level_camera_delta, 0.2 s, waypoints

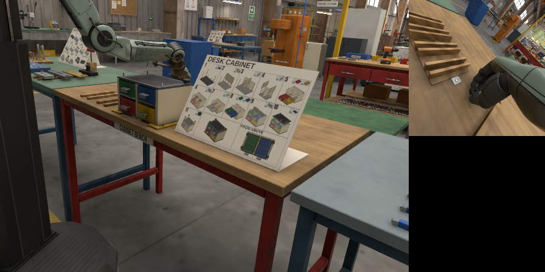R -109 353 1533, 1 100 5, 22 -5 97, 18, tips 19 34 149, 31 72 151, 8 71 149, -13 48 75. Base. Camera 1233, 2 34 94, 100 -6 0

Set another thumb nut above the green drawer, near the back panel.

R499502500500500500485t502518495i498490497m500494498r500500498 B500500501
